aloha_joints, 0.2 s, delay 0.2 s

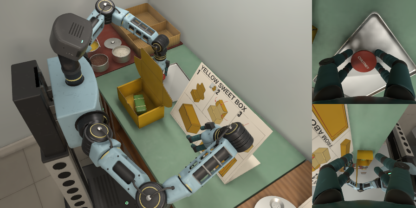R joints 73 70 -48 88 -54 111 16, 422 -312 213, -18 62 -76, -96 -28 0, 50, tips 19 -33 131, 19 33 131, -19 33 131, -19 -33 131. L joints 114 47 -125 104 -77 70 99, 473 216 21, 0 -1 -100, 66 75 0, 48, tips 19 32 131, 19 -33 131, -19 -34 132, -19 34 132. Torso joints 642. Base. Camera 79 -800 1065, 22 61 -76, 94 -34 0
[1.995, 0.818, -2.181, 1.815, -1.351, 1.220, 1.725, 0.43, 0.019, 0.032, 0.131, 0.019, -0.033, 0.131, -0.019, -0.034, 0.132, -0.019, 0.034, 0.132, 1.269, 1.222, -0.832, 1.532, -0.943, 1.931, 0.272, 0.44, 0.019, -0.033, 0.131, 0.019, 0.033, 0.131, -0.019, 0.033, 0.131, -0.019, -0.033, 0.131, 0.642, 0.000, 0.000, 0.000]

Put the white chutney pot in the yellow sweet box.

[1.995, 0.818, -2.182, 1.816, -1.350, 1.219, 1.726, 0.19, 0.019, 0.023, 0.131, 0.019, -0.024, 0.131, -0.019, -0.023, 0.131, -0.019, 0.023, 0.131, 1.269, 1.223, -0.832, 1.533, -0.943, 1.931, 0.272, 0.45, 0.019, -0.033, 0.130, 0.019, 0.033, 0.131, -0.019, 0.033, 0.131, -0.019, -0.033, 0.131, 0.642, 0.000, 0.000, 0.000]
